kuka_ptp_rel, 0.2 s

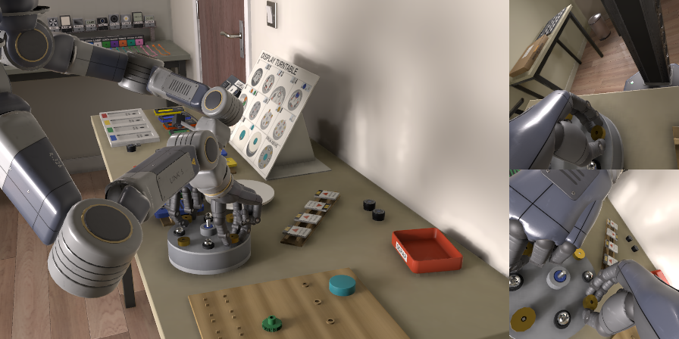R joints 44 59 -96 102 47 -56 18, 462 -46 64, 0 -1 -100, 71 70 -1, 17, tips 15 31 124, 24 63 125, 6 62 124, -10 41 62, -21 40 56. L joints 33 68 -94 84 106 -80 -88, 381 57 64, 0 0 -100, 71 70 0, 16, tips 15 -31 124, 24 -62 125, 6 -62 125, -10 -40 63, -21 -39 57. Torso joints 588. Base. Camera 344 -1062 596, 15 92 -36, 99 -17 -2

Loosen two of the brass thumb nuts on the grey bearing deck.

R: PTP_REL {A1 -1.25, A2 4.87, A3 0.01, A4 -6.30, A5 21.55, A6 3.71, A7 -28.15}
R: GRIP(0.9)
R: SET_thumb({thumb_x 0.3, thumb_y 4.6, thumb_z -1.3})
R: SET_index({index_x -0.1, index_y -2.9, index_z -0.8})
R: SET_middle({middle_x -0.1, middle_y -3.4, middle_z -1.7})
R: SET_ring({ring_x 0.0, ring_y 0.0, ring_z -1.3})
R: SET_little({little_x -0.4, little_y 0.0, little_z -1.7})
L: PTP_REL {A1 7.41, A2 -1.66, A3 -1.59, A4 7.43, A5 -5.25, A6 9.40, A7 16.41}
L: GRIP(0.5)
L: SET_thumb({thumb_x -0.4, thumb_y -2.0, thumb_z -0.5})
L: SET_ring({ring_x 0.0, ring_y 0.1, ring_z -1.2})
L: SET_little({little_x -0.3, little_y -0.1, little_z -1.0})
